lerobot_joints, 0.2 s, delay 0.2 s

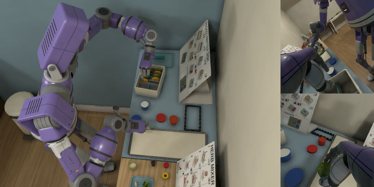R joints 37 38 -52 133 15 -78 72, 369 -37 75, 0 33 -94, 100 1 0, 43, tips 14 16 125, 24 73 125, 7 75 126, -11 43 56. L joints 86 70 -83 92 133 -75 -92, 383 258 142, -6 -20 -98, 21 95 -21, 15, tips 15 -25 124, 15 -68 126, 6 -43 74, -10 -40 66. Torso joints 503. Base. Camera 512 -770 1395, -9 58 -81, 100 5 -8
{"right_j1.pos": 36.5, "right_j2.pos": 38.3, "right_j3.pos": -52.2, "right_j4.pos": 133.1, "right_j5.pos": 14.7, "right_j6.pos": -78.4, "right_j7.pos": 72.4, "right_grip.pos": 44, "right_thumb_x.pos": 14.4, "right_thumb_y.pos": 16.4, "right_thumb_z.pos": 124.6, "right_index_x.pos": 23.5, "right_index_y.pos": 73.1, "right_index_z.pos": 125.4, "right_middle_x.pos": 6.9, "right_middle_y.pos": 75.0, "right_middle_z.pos": 125.6, "right_ring_x.pos": -10.7, "right_ring_y.pos": 43.1, "right_ring_z.pos": 56.3, "left_j1.pos": 85.7, "left_j2.pos": 70.0, "left_j3.pos": -83.5, "left_j4.pos": 92.4, "left_j5.pos": 133.1, "left_j6.pos": -75.1, "left_j7.pos": -92.2, "left_grip.pos": 16, "left_thumb_x.pos": 15.0, "left_thumb_y.pos": -25.4, "left_thumb_z.pos": 124.3, "left_index_x.pos": 15.4, "left_index_y.pos": -68.1, "left_index_z.pos": 125.5, "left_middle_x.pos": 5.9, "left_middle_y.pos": -43.4, "left_middle_z.pos": 74.1, "left_ring_x.pos": -9.6, "left_ring_y.pos": -39.8, "left_ring_z.pos": 65.7, "t1.pos": 503.3, "forward.pos": 0.0, "left.pos": 0.0, "turn_left.pos": 0.0}

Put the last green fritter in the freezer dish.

{"right_j1.pos": 29.9, "right_j2.pos": 24.3, "right_j3.pos": -51.2, "right_j4.pos": 129.7, "right_j5.pos": 4.2, "right_j6.pos": -68.4, "right_j7.pos": 85.5, "right_grip.pos": 28, "right_thumb_x.pos": 14.9, "right_thumb_y.pos": 22.6, "right_thumb_z.pos": 123.6, "right_index_x.pos": 23.3, "right_index_y.pos": 70.9, "right_index_z.pos": 125.0, "right_middle_x.pos": 6.7, "right_middle_y.pos": 70.7, "right_middle_z.pos": 124.6, "right_ring_x.pos": -10.2, "right_ring_y.pos": 42.6, "right_ring_z.pos": 56.6, "left_j1.pos": 83.3, "left_j2.pos": 65.9, "left_j3.pos": -82.7, "left_j4.pos": 93.6, "left_j5.pos": 149.3, "left_j6.pos": -70.8, "left_j7.pos": -95.5, "left_grip.pos": 16, "left_thumb_x.pos": 15.2, "left_thumb_y.pos": -25.1, "left_thumb_z.pos": 124.3, "left_index_x.pos": 15.2, "left_index_y.pos": -68.4, "left_index_z.pos": 125.5, "left_middle_x.pos": 5.7, "left_middle_y.pos": -43.3, "left_middle_z.pos": 74.2, "left_ring_x.pos": -9.7, "left_ring_y.pos": -39.8, "left_ring_z.pos": 65.8, "t1.pos": 503.6, "forward.pos": 0.0, "left.pos": -0.1, "turn_left.pos": 0.0}
